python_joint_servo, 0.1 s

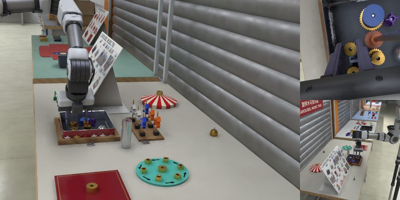R joints -28 99 118 119 93 88 -5, 597 -71 47, -4 45 -89, 100 10 0, 22. Torso joints 679. Base. Camera 496 -1214 509, 29 90 -31, 96 -28 7
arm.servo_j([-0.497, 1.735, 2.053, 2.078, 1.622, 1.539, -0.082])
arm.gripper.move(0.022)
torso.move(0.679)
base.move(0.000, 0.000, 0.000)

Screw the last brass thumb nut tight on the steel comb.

arm.servo_j([-0.492, 1.794, 2.104, 2.216, 1.821, 1.471, 0.197])
arm.gripper.move(0.000)
